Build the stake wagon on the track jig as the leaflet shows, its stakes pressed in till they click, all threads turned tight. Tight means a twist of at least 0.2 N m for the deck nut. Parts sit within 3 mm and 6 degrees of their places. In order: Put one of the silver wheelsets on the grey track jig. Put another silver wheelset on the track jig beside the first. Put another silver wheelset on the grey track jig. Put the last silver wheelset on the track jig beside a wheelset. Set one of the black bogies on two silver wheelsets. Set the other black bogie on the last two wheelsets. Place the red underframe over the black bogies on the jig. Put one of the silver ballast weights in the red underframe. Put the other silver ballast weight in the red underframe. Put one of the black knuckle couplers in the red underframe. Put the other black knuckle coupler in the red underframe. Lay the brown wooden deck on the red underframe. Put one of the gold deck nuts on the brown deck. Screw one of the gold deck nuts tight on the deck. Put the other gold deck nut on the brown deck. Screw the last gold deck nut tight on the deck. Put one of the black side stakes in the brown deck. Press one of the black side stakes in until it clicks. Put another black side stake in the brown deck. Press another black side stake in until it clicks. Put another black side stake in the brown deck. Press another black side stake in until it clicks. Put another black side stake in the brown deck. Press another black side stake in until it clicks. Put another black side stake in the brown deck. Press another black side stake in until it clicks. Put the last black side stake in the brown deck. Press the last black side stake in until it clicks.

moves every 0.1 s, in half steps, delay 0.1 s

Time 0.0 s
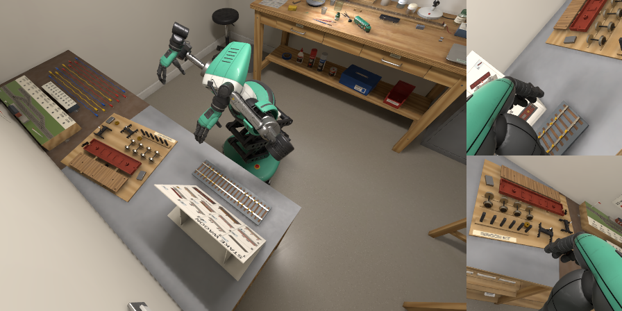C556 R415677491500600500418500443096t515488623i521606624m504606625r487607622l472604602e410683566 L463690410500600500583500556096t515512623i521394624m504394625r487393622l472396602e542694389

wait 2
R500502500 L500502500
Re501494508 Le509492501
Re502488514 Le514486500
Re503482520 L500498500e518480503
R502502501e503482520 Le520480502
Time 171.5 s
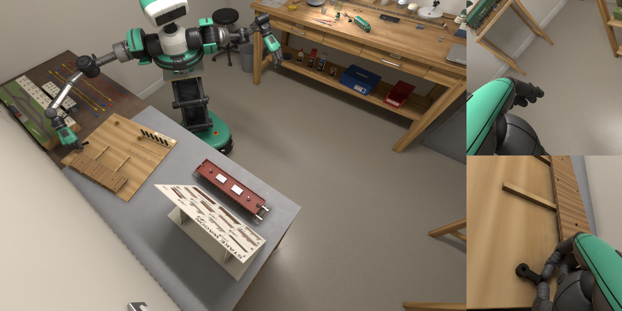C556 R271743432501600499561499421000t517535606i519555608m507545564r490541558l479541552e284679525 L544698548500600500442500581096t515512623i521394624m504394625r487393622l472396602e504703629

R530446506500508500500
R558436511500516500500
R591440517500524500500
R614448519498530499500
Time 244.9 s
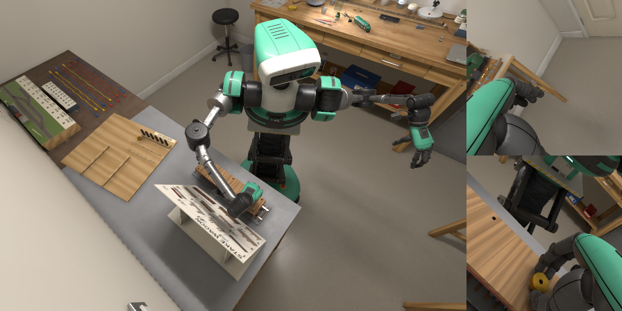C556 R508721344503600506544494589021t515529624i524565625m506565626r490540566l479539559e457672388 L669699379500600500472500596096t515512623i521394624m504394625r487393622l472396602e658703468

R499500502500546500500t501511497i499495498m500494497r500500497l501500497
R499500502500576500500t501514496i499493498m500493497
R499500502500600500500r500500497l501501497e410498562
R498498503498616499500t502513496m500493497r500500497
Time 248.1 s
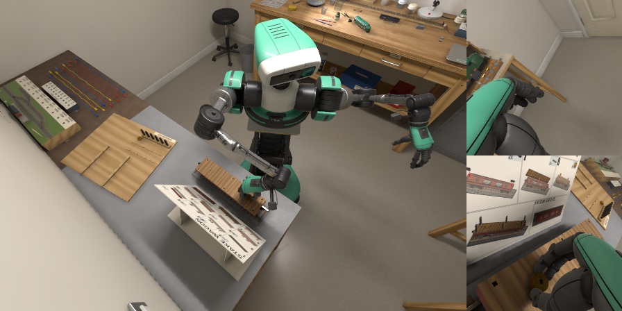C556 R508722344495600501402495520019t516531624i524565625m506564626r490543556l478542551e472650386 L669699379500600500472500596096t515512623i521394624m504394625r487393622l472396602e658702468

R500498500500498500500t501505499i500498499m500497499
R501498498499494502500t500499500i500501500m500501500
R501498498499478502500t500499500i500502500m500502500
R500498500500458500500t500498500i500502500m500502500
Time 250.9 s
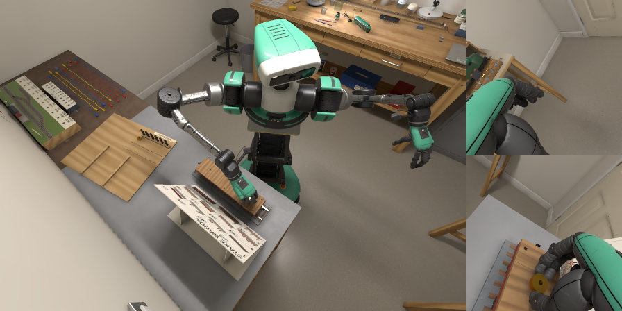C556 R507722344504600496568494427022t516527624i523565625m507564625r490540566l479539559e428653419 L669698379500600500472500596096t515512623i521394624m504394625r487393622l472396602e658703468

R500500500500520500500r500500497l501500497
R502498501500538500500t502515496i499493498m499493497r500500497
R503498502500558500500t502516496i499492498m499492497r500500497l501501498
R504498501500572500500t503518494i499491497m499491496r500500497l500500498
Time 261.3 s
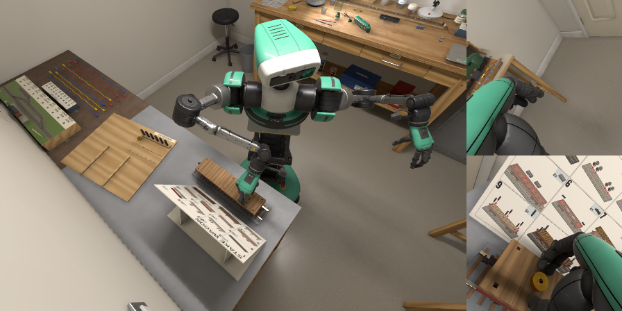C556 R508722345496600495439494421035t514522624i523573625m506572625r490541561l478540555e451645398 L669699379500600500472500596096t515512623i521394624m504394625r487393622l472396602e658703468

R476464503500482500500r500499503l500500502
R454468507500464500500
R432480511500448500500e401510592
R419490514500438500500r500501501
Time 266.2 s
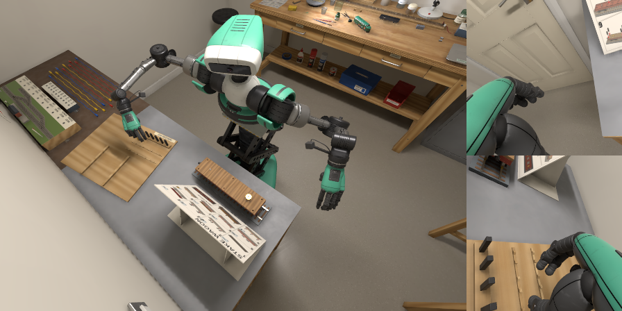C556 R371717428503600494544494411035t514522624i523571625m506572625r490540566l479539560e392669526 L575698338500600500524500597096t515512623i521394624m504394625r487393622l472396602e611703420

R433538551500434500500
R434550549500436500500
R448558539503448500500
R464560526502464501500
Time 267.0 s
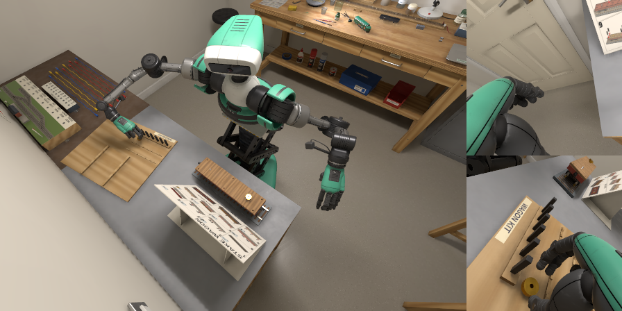C556 R353733442507600495588492453035t514522624i523571625m506572625r490540566l479539560e386670507 L575698337500600500524500597096t515512623i521394624m504394625r487393622l472396602e611703420

R500500500
hold
hold
R502506501
R502512501
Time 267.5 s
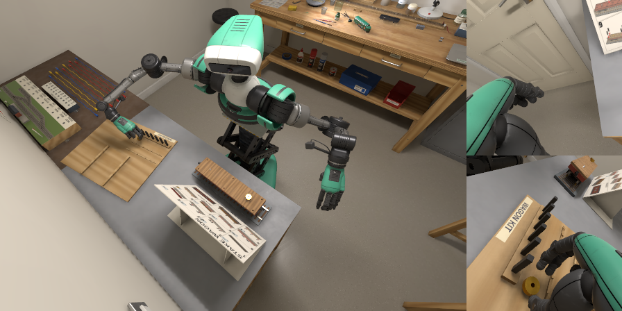C556 R353733442506600496588493453035t514522624i523571625m506572625r490540566l479539560e386670506 L575699337500600500524500597096t515512623i521394624m504394625r487393622l472396602e611703420

R502522501502500501500
R501526498
R501522498
R500512500
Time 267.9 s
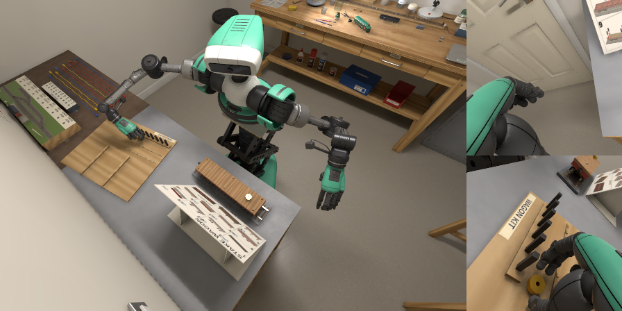C556 R353737442506600497588494453035t514522624i523571625m506572625r490540566l479539560e386671506 L575698337500600500524500597096t515512623i521394624m504394625r487393622l472396602e611703420

hold
hold
hold
hold
Rt501502500i500498500m500498500
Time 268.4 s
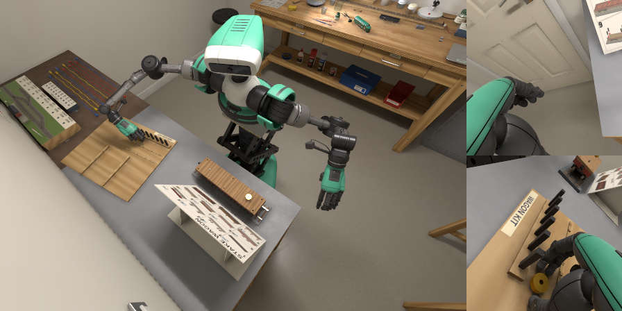C556 R353739442506600497588494453035t514522624i523571625m506572625r490540566l479539560e386672506 L575698337500600500524500597096t515512623i521394624m504394625r487393622l472396602e611703420

Rt501507500i500496500m500493500
Rt500504500i500496500m500496500
Rt500503500i500496500m500496500
Rt500503500i500496500m500496500
Ri500496500
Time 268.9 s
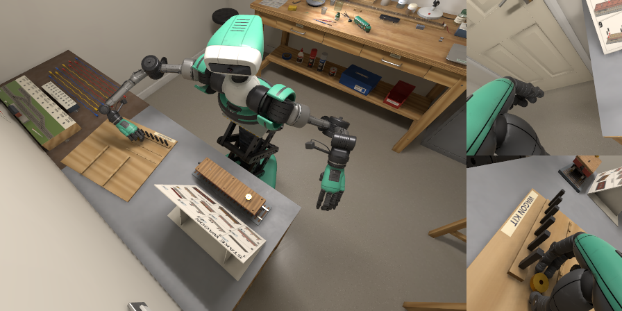C556 R353739442506600497588494453025t515527624i523567625m506567625r490540566l479539560e386672506 L575698337500600500524500597096t515512623i521394624m504394625r487393622l472396602e611703420

Rt500503500
Ri500499500m500499500l500500499
Rt501509498i499497499m500496499r500500498l500500498
Rt501515496i499494498m500493497r500500497l501500497
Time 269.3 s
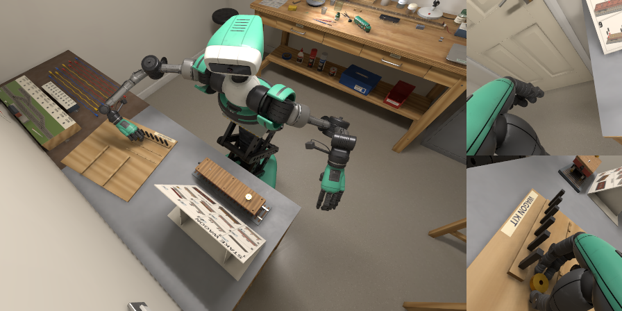C556 R353739442506600497588494453021t515528624i524564625m506564625r490540566l479539560e386672506 L575698337500600500524500597096t515512623i521394624m504394625r487393622l472396602e611703420

R500498500t501515495i499493498r500500497
R501484498500498500500t501516496i499491498m500492497r500500497l501501497
R506468495500496500500r500500497
R520448482500484500500r500500497l500500498
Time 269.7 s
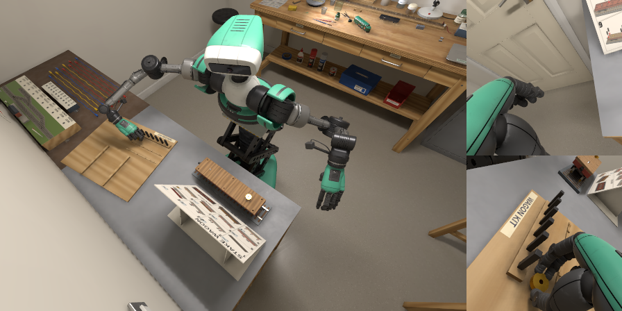C556 R353737442506600497588494454018t516530624i524564625m507563625r490540562l479539556e386672506 L575698337500600500524500597096t515512623i521394624m504394625r487393622l472396602e611703420

R536436469500472500500t501515495r500500497l500500498
R557434450500454500500t501513496i499493498m499494498l500500498
R574442437500442500500t500510497i499495498m499495498r500501498l500501498
R585454428500436500500t500509497r500501498l500501498
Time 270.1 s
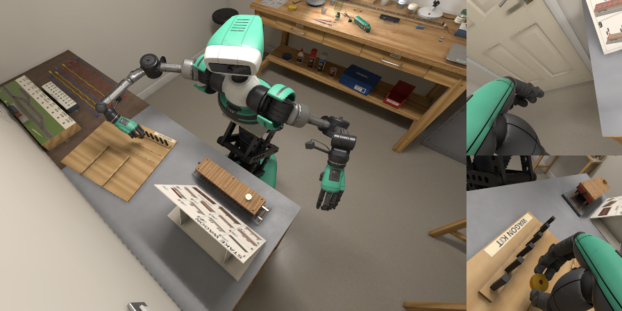C556 R360727436506600498595494470018t516530624i524563625m506563625r490540559l479540554e385668503 L575698338500600500524500597096t515512623i521394624m504394625r487393622l472396602e611703420

R588464427501434498500
R587474429501434498500t501512496i499494498r500501499l500501499e505480413
R585480428501432498500t501515496i499493498m500493498e513480409
R585486428500434500500t501516495i499492498r500501499l500501499e518482405
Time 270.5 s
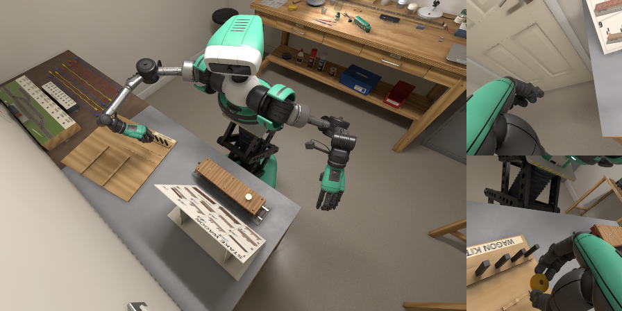C556 R377719422506600501599494515018t515530624i523563625m506563625r490541557l478541552e385665488 L575698337500600500524500597096t515512623i521394624m504394625r487393622l472396602e611703420

R588490427498434499500r499501499e523490401
R587496429500434497500m500492497r499501499e531494400
R585498430501436498500r500501500
R572498438500444500500
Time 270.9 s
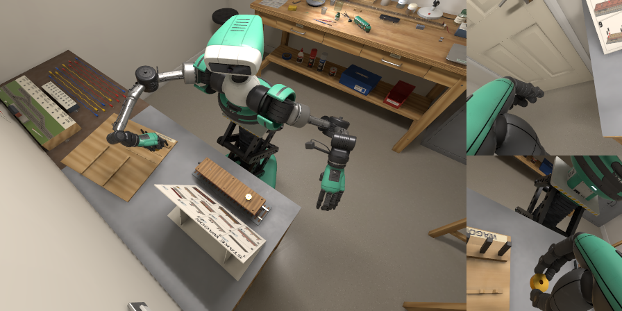C556 R397717407506600504578493562018t515530624i524563625m506563625r490542556l478542551e390662469 L575699338500600500524500597096t515512623i521394624m504394625r487393622l472396602e611703420

R558498453500456500500
R535500471500472500500
R520500485500484500500t500514496
R506500495
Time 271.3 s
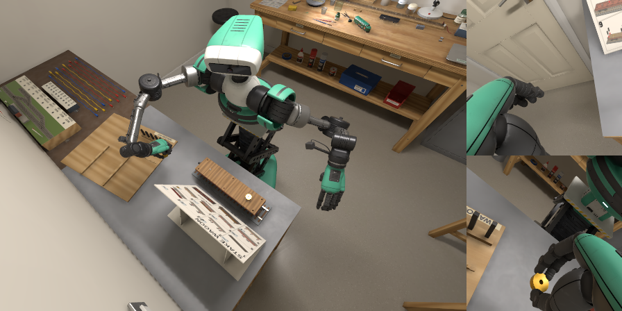C556 R407717398504600506558493581018t515530624i524563625m506563625r490543556l478542551e397663455 L575699337500600500524500597096t515512623i521394624m504394625r487393622l472396602e611703420

R504498498497498500500
R500498500
R500498500500500500500t501514496i499493498m500493497
Rt501513496
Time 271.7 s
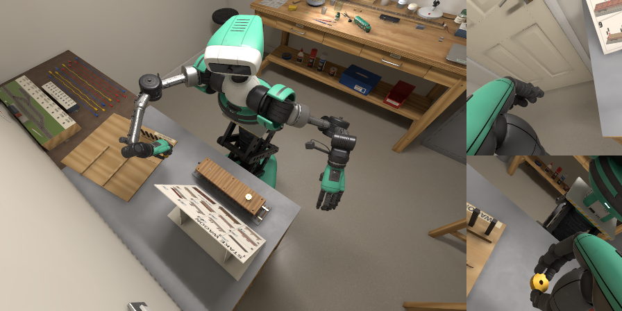C556 R408717398504600504557494582018t515530624i524563625m506563625r490543556l478542551e397663454 L575698337500600500524500597096t515512623i521394624m504394625r487393622l472396602e611703420

hold
Ri499494498m500494497
B499502499
B496507500
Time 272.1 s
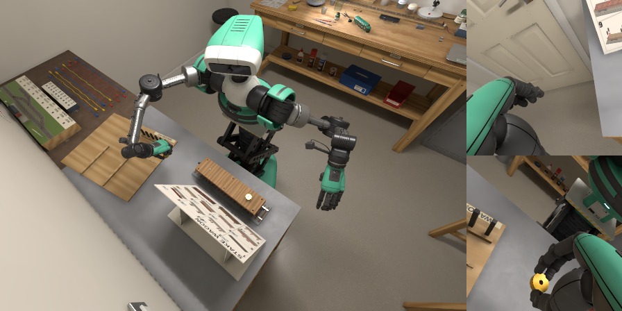C556 R408717398504600505557493582018t515530624i524563625m506563625r490543556l478542551e398663454 L575699337500600500524500597096t515512623i521394624m504394625r487393622l472396602e611703420

Rt501515496i499493498m500493498 B492516500
Rt501516496i499492498 B487524501
Rt501516495m500492497 B483532500
B480537501
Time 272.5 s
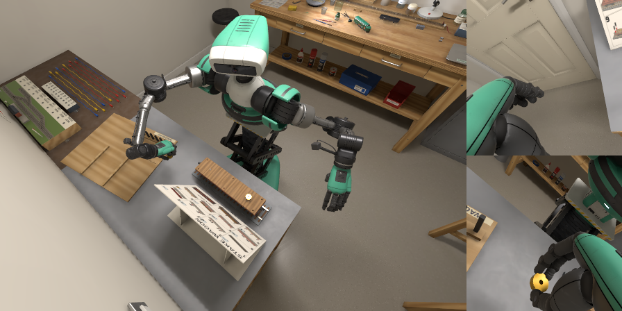C556 R413717397504600505557493582018t515530624i524563625m507563625r490543556l478542551e404663453 L580698336501600499524500597096t515512623i521394624m504394625r487393622l472396602e617703419

Rt501513496i499493498m499493497 B479541501
Rt501512497i499494498 B477543501
Rt501511497m499494498 B477543501
Rm500494498 B478542501
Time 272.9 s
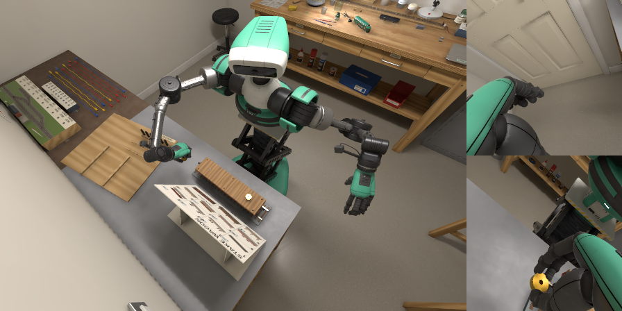C556 R431717393504600505557493582018t515530624i524563625m506563625r490543556l478542551e421663449 L599698333500600500524500597096t515512623i521394624m504394625r487393622l472396602e634703416

B480538501
B483533500
B486525500
B491517500
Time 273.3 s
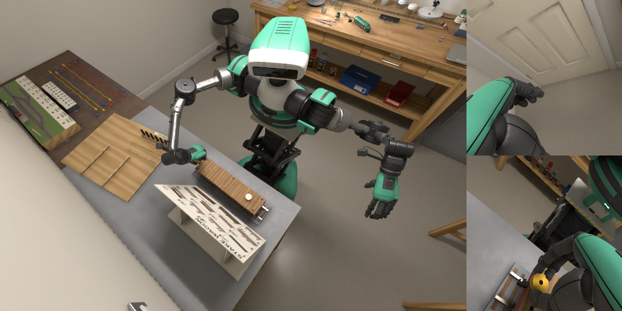C556 R450717389504600505556494582018t515530624i524563625m506563625r490543556l478542551e438663445 L618699329500600500524500597096t515512623i521394624m504394625r487393622l472396602e652703413

B495509500
hold
R494502501
hold
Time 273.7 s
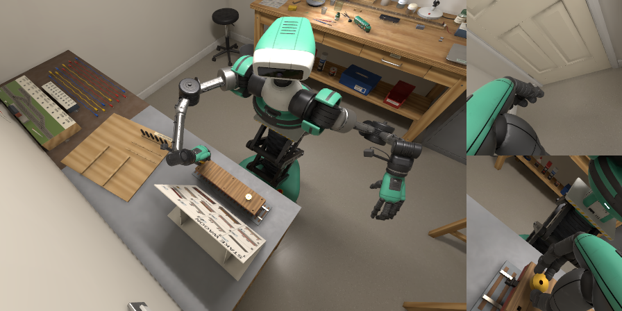C556 R454717388504600505556494582018t515530624i524563625m506563625r490543556l478542551e443663444 L622699329500600500524500597096t515512623i521394624m504394625r487393622l472396602e657703412

hold
hold
R505490496500496500500e506488495
R511482491500490500500e515476486
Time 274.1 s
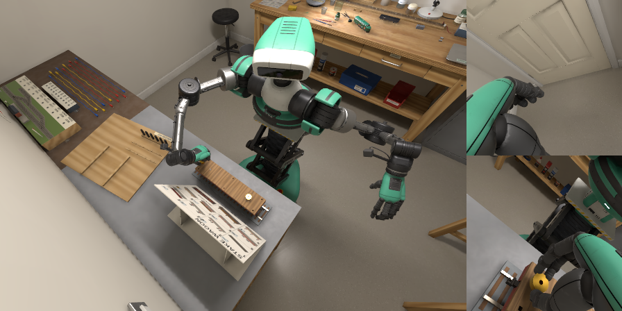C556 R454717388504600505556493582018t515530624i524563625m506563625r490543556l478542551e443663444 L622699329500600500524500597096t515512623i521394624m504394625r487393622l472396602e657703412

R528478478499480502500e531462470
R542482468499470502500e543466457
R546496466499466502500e544480455
R540510472499472502500e535494464
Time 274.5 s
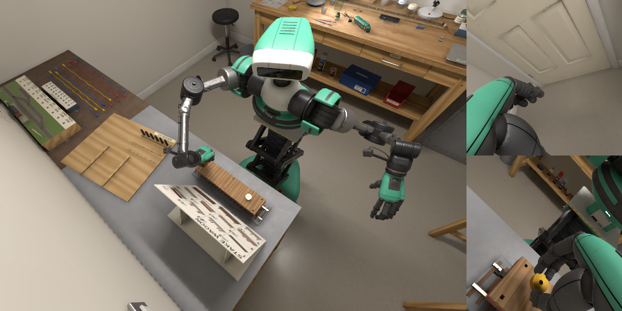C556 R458714384503600505546494589018t515530624i524563625m506563625r490543556l478542551e448657439 L621698329500600500524500597096t515512623i521394624m504394625r487393622l472396602e657703411

R523518484499484502500
R506516495
R500508500500498500500
hold
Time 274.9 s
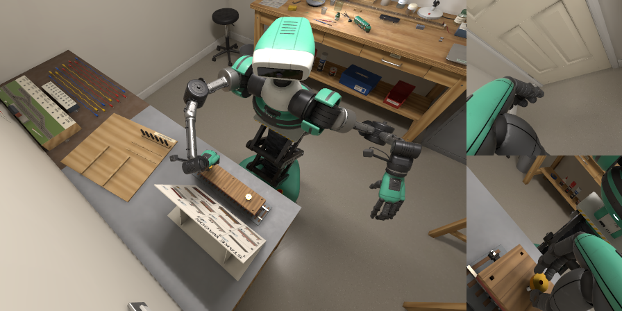C556 R463716381501600505534495594018t515530624i524563625m506563625r490543556l478542551e453657434 L621699329500600500524500597096t515512623i521394624m504394625r487393622l472396602e657703412

hold
R500498500
hold
R497502500498500499500
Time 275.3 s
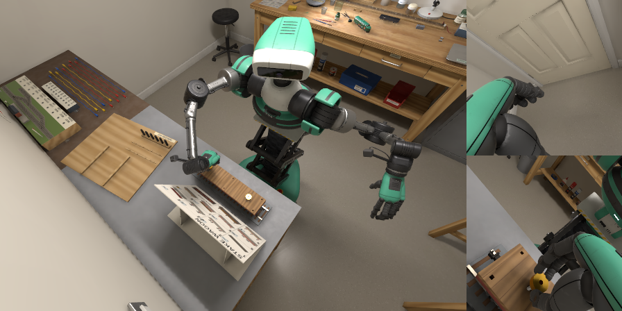C556 R463717380501600505533495594018t515530624i524563625m506563625r490543556l478542551e453657434 L622699329500600500524500597096t515512623i521394624m504394625r487393622l472396602e657703412

R498508499496500499500
R498512499
R500516500
R500514500
